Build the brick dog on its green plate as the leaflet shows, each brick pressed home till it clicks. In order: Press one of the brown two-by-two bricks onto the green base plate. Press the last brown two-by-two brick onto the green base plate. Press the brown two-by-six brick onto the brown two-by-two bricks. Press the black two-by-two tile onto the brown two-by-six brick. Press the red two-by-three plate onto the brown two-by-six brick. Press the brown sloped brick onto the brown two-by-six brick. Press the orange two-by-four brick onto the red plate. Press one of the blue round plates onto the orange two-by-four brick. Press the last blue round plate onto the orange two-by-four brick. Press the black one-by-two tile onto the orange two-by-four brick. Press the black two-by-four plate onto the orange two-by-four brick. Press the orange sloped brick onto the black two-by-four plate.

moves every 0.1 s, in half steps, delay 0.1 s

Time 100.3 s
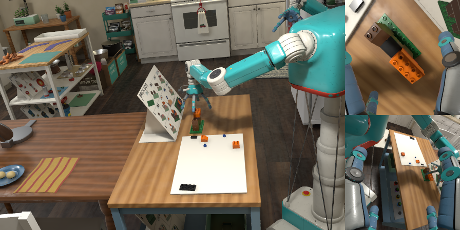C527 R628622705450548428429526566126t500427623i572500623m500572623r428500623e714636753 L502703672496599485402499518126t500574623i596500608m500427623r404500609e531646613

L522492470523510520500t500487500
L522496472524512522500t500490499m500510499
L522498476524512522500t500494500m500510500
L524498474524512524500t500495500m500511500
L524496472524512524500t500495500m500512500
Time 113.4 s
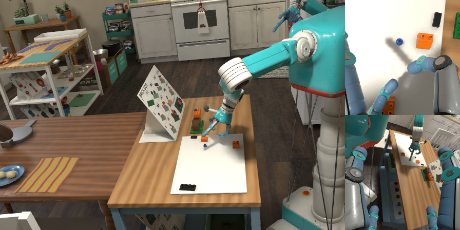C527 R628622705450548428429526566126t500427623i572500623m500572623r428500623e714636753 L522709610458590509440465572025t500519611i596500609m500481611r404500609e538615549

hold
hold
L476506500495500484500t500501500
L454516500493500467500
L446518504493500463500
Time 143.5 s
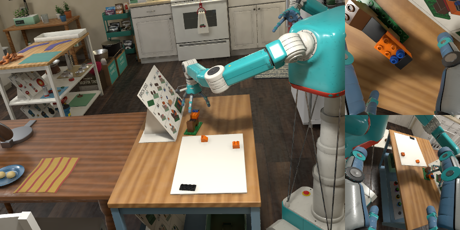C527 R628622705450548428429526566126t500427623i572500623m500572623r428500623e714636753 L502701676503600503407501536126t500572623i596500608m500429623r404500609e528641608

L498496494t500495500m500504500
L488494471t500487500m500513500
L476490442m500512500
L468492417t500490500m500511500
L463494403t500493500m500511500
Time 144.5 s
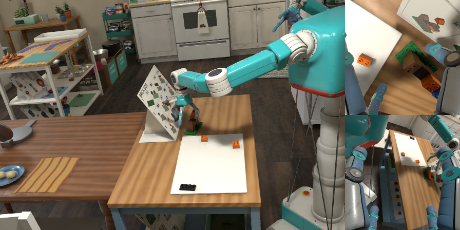C527 R628622705450548428429526566126t500427623i572500623m500572623r428500623e714636753 L488699641502600503406501535086t500552623i596500608m500452623r404500609e527634582

L470496395498498500500t500501500i499500501m500506499
L476498394498496502500t500495500i497500503m500515498r503500503
L480498392t500499500i499500500m500501500r499500500
L486498393500498500500t500497500i501500499
L490498391500496500500t500499500
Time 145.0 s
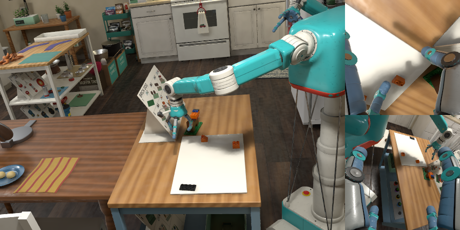C527 R628622705450548428429526566126t500427623i572500623m500572623r428500623e714636753 L481699612502600502405501532072t500546623i594500610m500461623r405500610e530626566

L496498391i503500497e524466448
L502496392498498502500
L508498392498498500500
L512498393500496500500
L516498393i503500497
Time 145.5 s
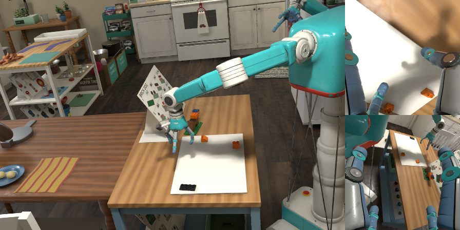C527 R628622705450548428429526566126t500427623i572500623m500572623r428500623e714636753 L481699583501600502405501530076t500545623i594500610m500456623r405500610e536615552

L521498391498498500500
L523502391498496500500
L522506393498496502500
L520510397
L519516405498498500500
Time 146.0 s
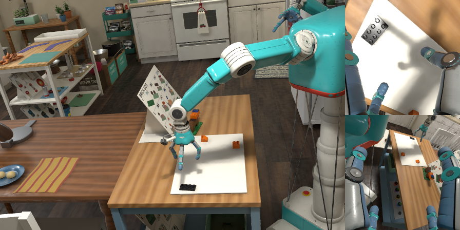C527 R628622705450548428429526566126t500427623i572500623m500572623r428500623e714636753 L486700555500600501404500527076t500545623i594500610m500456623r405500610e541602547

L516528429
L509536457500498500500
L503524482
L502508494
hold
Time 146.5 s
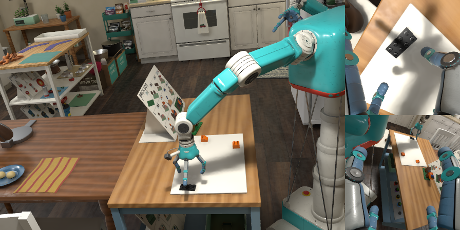C527 R628622705450548428429526566126t500427623i572500623m500572623r428500623e714636753 L488707541500600501403500526076t500545623i594500610m500456623r405500610e545608542

hold
hold
Le513514485
Le524530472
L502498498e527544468
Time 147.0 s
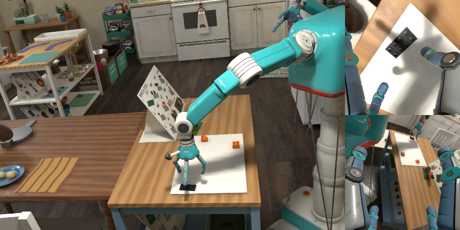C527 R628622705450548428429526566126t500427623i572500623m500572623r428500623e714636753 L488707542500600500403500526076t500545623i594500610m500456623r405500610e546609540

Le528546472
Le526552476
Le523556482
L502500500e525562486
Le525566492
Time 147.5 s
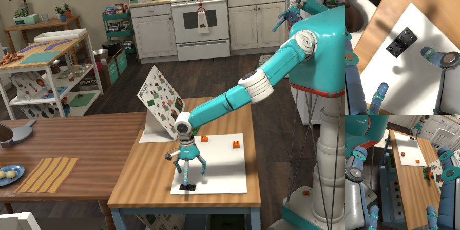C527 R628622705450548428429526566126t500427623i572500623m500572623r428500623e714636753 L488707541500600500403500526076t500545623i594500610m500456623r405500610e553622533

Le524568498
Le520570506
Le515570513
L500500500e512568521
L502500500e509548517
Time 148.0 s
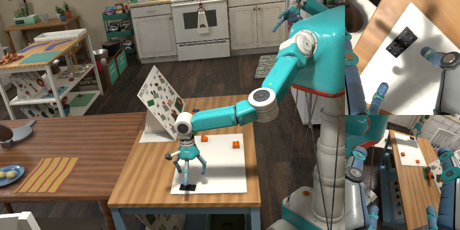C527 R628622705450548428429526566126t500427623i572500623m500572623r428500623e714636753 L488707541500600500403499526076t500545623i594500610m500456623r405500610e559640533

Le503522508
hold
L500498500500500498500
hold
L498500498
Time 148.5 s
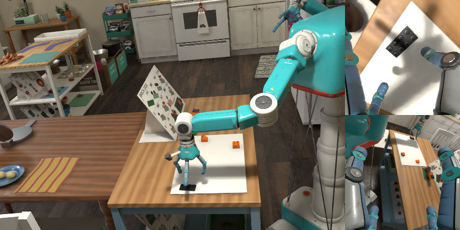C527 R629622705450548428429526566126t500427623i572500623m500572623r428500623e714636753 L488707541500600500403500526076t500545623i594500610m500456623r405500610e560647536

L487514489
L473530480
L473542480
L481548486
L490542493
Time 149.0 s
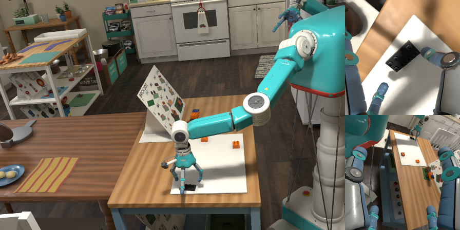C527 R628622705450548428429526566126t500427623i572500623m500572623r428500623e714636753 L483715538501600501403500526076t500545623i594500610m500456623r405500610e555648541

L498530498
L500516498
hold
hold
hold
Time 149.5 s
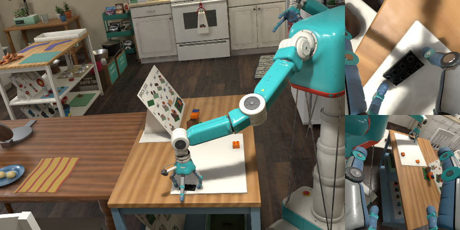C527 R628622705450548428429526566126t500427623i572500623m500572623r428500623e714636753 L483721537500600500403500526076t500545623i594500610m500456623r405500610e552650545

Lt500492500i502500498m500508500
L500496500t500488500m500512500
Lt500488500m500512500
Lt500497499m500504499
Lt500494498i501500499m500509498r501500500
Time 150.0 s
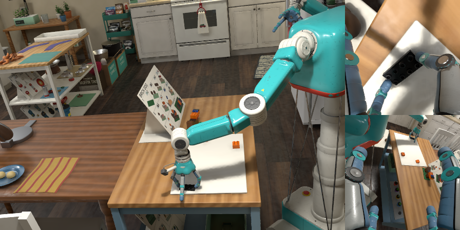C527 R628622705450548428429526566126t500427623i572500623m500572623r428500623e714636753 L483720537500600500403500526056t500535624i594500611m500465623r405500610e552650545

Lr501500501
Lt500493499i499500500m500509498r501500501
Lt500495499m500508498r501500500
Lt500494499i499500500m500509498r501500501
Lt500493498m500511497r502500501
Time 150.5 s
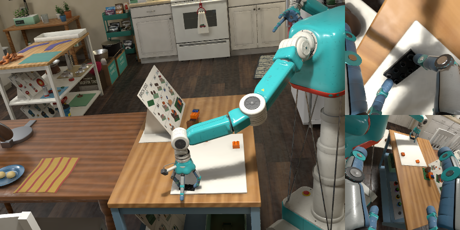C527 R629622705450548428429526566126t500427623i572500623m500572623r428500623e714636753 L483720537500600500403500526049t500531622i590500614m500469623r408500612e552650545

Li501500499m500512497r505500503
Lt500492498m500514496r504500503
Lt500491497i502500499m500515495r506500504
Lt500489497i502500499m500516495
Lt500488496i501500499m500517494r505500503
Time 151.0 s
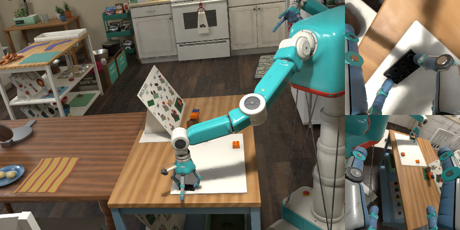C527 R629622705450548428429526566126t500427623i572500623m500572623r428500623e714636753 L483720537500600500403500526049t500531622i588500616m500469623r413500616e552650545

Lm500519493r504500503
Lt500487495i499500500m500520492r504500502
Lt500486495m500521492r504500502
L502498500t500485494i501500499m500523491r502500501
L502496500t500484494m500524490r503500501
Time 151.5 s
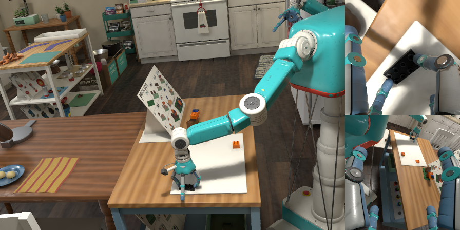C527 R629622705450548428429526566126t500427623i572500623m500572623r428500623e714636753 L483720537500600500403500526049t500531622i584500618m500469623r420500620e552650545

L500492498t500483494i502500499m500525490r503500502
L500478498
L500460500498500502500r503500501
L500438504495500512500e531486462
L503422510490500521500e546486449
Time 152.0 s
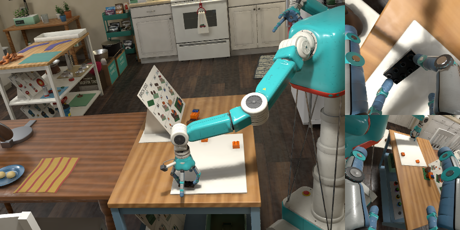C527 R628622705450548428429526566126t500427623i572500623m500572623r428500623e714636753 L483714537499600499403499526049t500531622i585500618m500469623r424500621e554648542

L508424527488500527500
L508434547489500533500
L511450567491500535500
L512462579493502536500
L513474589495502536500
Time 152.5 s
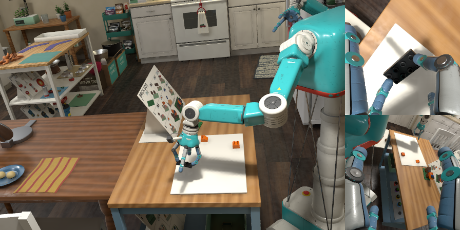C527 R628622705450548428429526566126t500427623i572500623m500572623r428500623e714636753 L484697549470595489407474527049t500531622i585500618m500469623r424500621e567646531

L514482597499504534500
L514488605504506530500e513542517
L514494605506506525500
L514498605509506517500
L514498603513506509500
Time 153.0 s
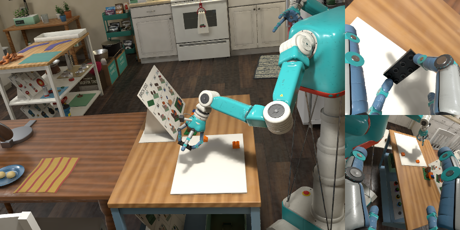C527 R629622705450548428429526566126t500427623i572500623m500572623r428500623e714636753 L487694576445583492419449530049t500531622i585500618m500469623r424500621e572655533

L514498605514506503500
L514498603514508499500
L514498603514508497500
L514498605514508497500
L514496605513506491500
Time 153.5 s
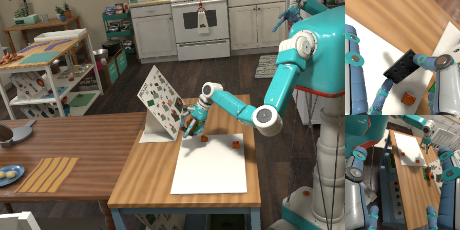C527 R628622705450548428429526566126t500427623i572500623m500572623r428500623e714636753 L491694605444582506422444528049t500531622i585500618m500469623r424500621e565663544

L514496605511506485500
L512496605506506476500
L510496603502506470500
L510496599498506468500e433482589
L511496595495504465500e429462587
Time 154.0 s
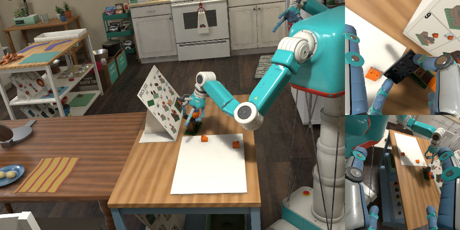C527 R628622705450548428429526566126t500427623i572500623m500572623r428500623e714636753 L495694634462591514413459529049t500531622i585500618m500469623r424500621e551667565

L509496589489504465500e433456591
L509498587487502465500e442456598
L509502585485502467500e458462607
L508504583484502471500e470462608
L509510569489502481500e483474587
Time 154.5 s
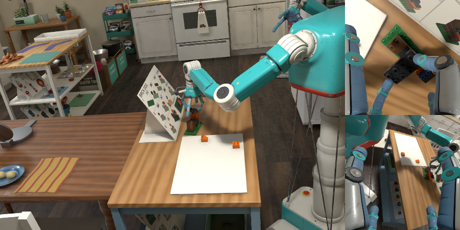C527 R628622705450548428429526566126t500427623i572500623m500572623r428500623e714636753 L498695659493600503406492534049t500531622i585500618m500469623r424500621e535656591

L506518549495502492500
L504522524
L502520506
L500514498
L502508498
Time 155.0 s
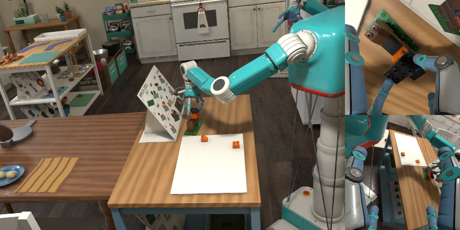C527 R628622705450548428429526566126t500427623i572500623m500572623r428500623e714636753 L499701667500600499406500535049t500531622i585500618m500469623r424500621e534653605

hold
hold
L500498498
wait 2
L498500498
L496504498
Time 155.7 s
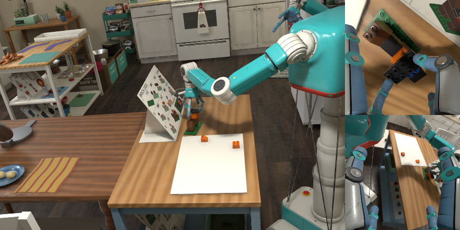C527 R628622705450548428429526566126t500427623i572500623m500572623r428500623e714636753 L499702667500600499406500535049t500531622i585500618m500469623r424500621e534654605

L498506498500500498500
L500506498
L500512498
L500522498
L500522498
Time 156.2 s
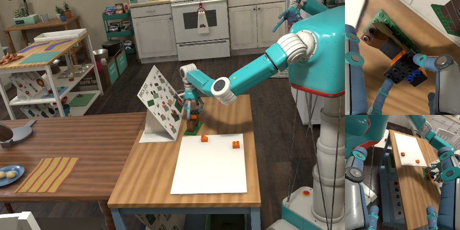C527 R628622705450548428429526566126t500427623i572500623m500572623r428500623e714636753 L498704667500600499406501535049t500531622i585500618m500468623r424500621e534654605

L502522500500500500500
L500520500
L502518500
hold
L502516500
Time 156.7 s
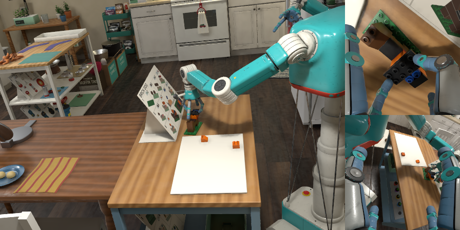C527 R629622705450548428429526566126t500427623i572500623m500572623r428500623e714636753 L498704667500600500406500535049t500530622i585500618m500468622r424500621e534654605

hold
hold
L500494500
L502490500
hold
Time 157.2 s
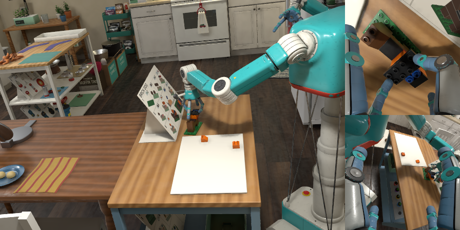C527 R629622705450548428429526566126t500427623i572500623m500572623r428500623e714636753 L498704667500600499406501535049t500531622i585500618m500468623r424500621e534654605

L504492498
hold
hold
hold
L500498500
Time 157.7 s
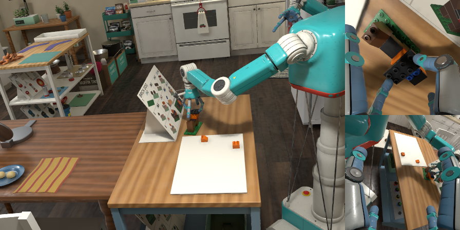C527 R628622705450548428429526566126t500427623i572500623m500572623r428500623e714636753 L498703667500600499406500535049t500531622i585500618m500469623r424500621e534654605

L500500498
L500502500498502500500
L500504500
L502508500
L502518498
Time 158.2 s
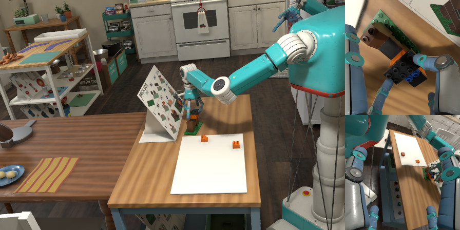C527 R628622705450548428429526566126t500427623i572500623m500572623r428500623e714636753 L498704668500600498407501536049t500531622i585500618m500469623r424500621e534654606

L502526496
hold
L502522498
L502520498
hold
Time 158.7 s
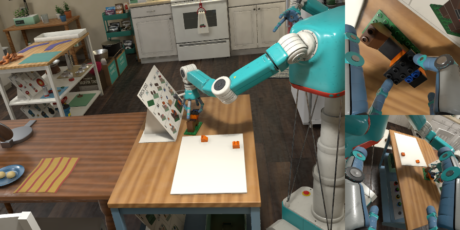C527 R629622705450548428429526566126t500427623i572500623m500572623r428500623e714636753 L498704668500600499407500536049t500531622i585500618m500468622r424500621e534654606

L502518496
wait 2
L500496498
L502492496
L502492496
L504492496
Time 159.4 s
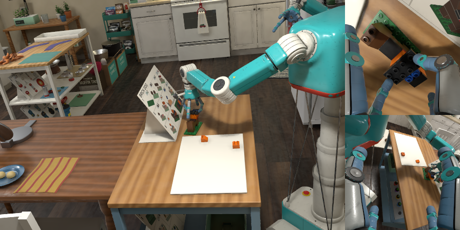C527 R628622705450548428429526566126t500427623i572500623m500572623r428500623e714636753 L498704667500600498407501536049t500531622i585500618m500469623r424500621e534654605

hold
hold
hold
hold
hold
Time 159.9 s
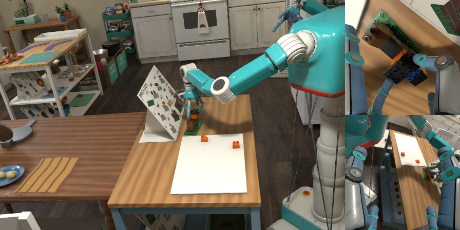C527 R628622705450548428429526566126t500427623i572500623m500572623r428500623e714636753 L498703667500600498407501536049t500531622i585500618m500469623r424500621e534654605

L500500498500498502500
L500502498
L502504498
L502506500
L502514500
L502524498
